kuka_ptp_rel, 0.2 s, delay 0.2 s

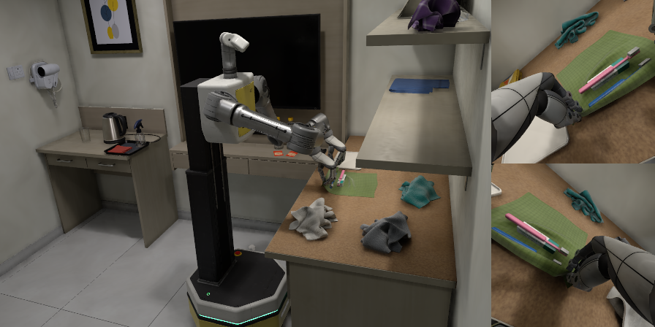R joints 73 23 -85 106 -139 86 -78, 477 52 52, -11 0 -99, 99 0 -11, 0, tips 18 47 132, 26 61 134, 6 59 134, -11 56 131. L joints 3 34 -24 132 15 -91 39, 479 275 49, -11 0 -99, -99 0 11, 0, tips 17 -39 135, 26 -52 135, 6 -53 136, -12 -51 131. Torso joints 765. Base. Camera 884 -1787 887, -37 85 -36, 92 38 -7

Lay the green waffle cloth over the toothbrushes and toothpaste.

R: PTP_REL {A1 0.00, A2 0.71, A3 1.05, A4 -3.00, A5 3.90, A6 -2.05, A7 -3.87}
R: GRIP(0.5)
L: PTP_REL {A1 2.83, A2 -0.22, A3 0.41, A4 -2.22, A5 3.24, A6 -2.73, A7 -0.03}
